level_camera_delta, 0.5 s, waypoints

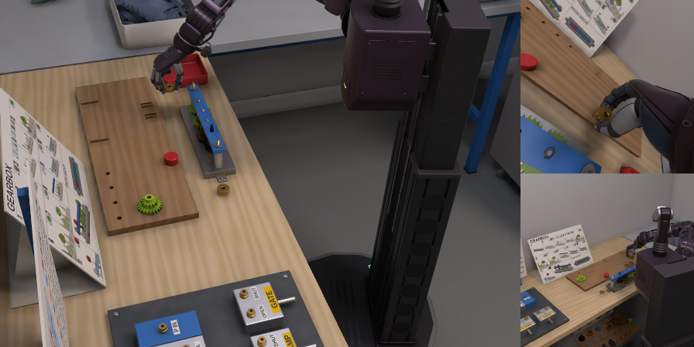R -215 1013 1534, 1 100 0, -95 1 -30, 22, tips 13 20 104, 20 55 106, 5 56 105, -9 35 48, -18 35 43. Base. Camera 1131, 2 65 76, 100 -3 0

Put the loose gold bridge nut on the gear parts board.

R468581474500500501485t502517495i499490497m500491497r500500500l500499500 B500500500
